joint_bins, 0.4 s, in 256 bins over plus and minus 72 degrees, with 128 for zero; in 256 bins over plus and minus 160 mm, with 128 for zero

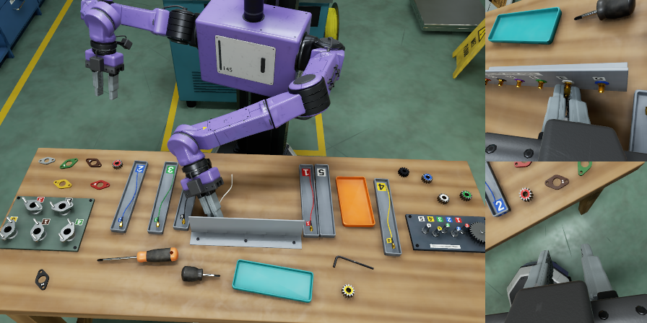R joints 129 86 82 128 -43 -119 83, 418 -331 153, 37 0 -93, 0 -100 0, 38. L joints 109 6 64 74 -73 -113 109, 639 102 41, 50 57 -66, 26 -82 -51, 8. Torso joints 565. Base. Camera 1128 357 950, -59 -22 -78, -34 94 0

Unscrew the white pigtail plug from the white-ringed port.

128 128 128 128 128 128 128 103 112 178 145 168 68 204 154 0 127 128 128 128
